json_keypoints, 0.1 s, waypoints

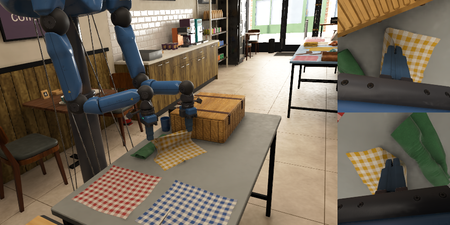R 378 -46 911, 0 0 -100, -86 51 0, 2. L 494 151 893, 1 0 -100, 87 -50 1, 2. Base. Camera 1058 -974 1451, -49 80 -34, 87 49 -7
{"right": {"points": [378.0, -45.9, 1031.0, 387.5, -51.8, 911.0, 368.9, -40.8, 910.9]}, "left": {"points": [492.3, 150.7, 1012.7, 503.6, 145.1, 892.8, 484.2, 156.3, 892.6]}, "base": [0.0, 0.0, 0.000]}

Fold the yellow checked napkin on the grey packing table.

{"right": {"points": [388.5, -52.0, 1026.5, 397.3, -58.0, 906.5, 380.0, -47.9, 906.4]}, "left": {"points": [496.5, 140.8, 1007.4, 511.5, 140.7, 887.7, 489.4, 153.2, 887.6]}, "base": [-0.2, 0.2, 0.000]}
